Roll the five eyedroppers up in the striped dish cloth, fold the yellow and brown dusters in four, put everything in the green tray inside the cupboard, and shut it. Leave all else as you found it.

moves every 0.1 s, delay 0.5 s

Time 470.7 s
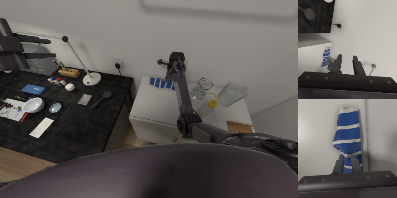C558 R532640382490598517524486596019e545611286 L417548330529553580494418557028e368547217

hold
R501500499500500500497
hold
R502500500500500501532
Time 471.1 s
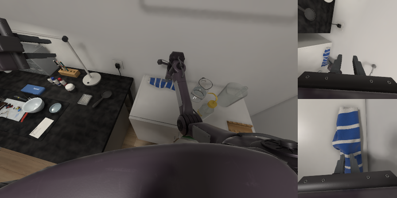C558 R532641382490598517524486596013e545611286 L417548330529553580494418557028e368547217

R503500501499500501500
R503499503498500501540
R503500503498500501540
R503500502498500501540
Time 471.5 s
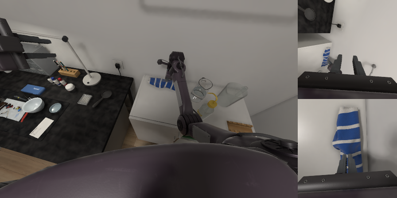C558 R532640382490598517524486596003e545611286 L417548330529553580494418557028e368547217

R503500502499500500540
R503501501499500500540
R503501501498500501530
R503501501498500501526
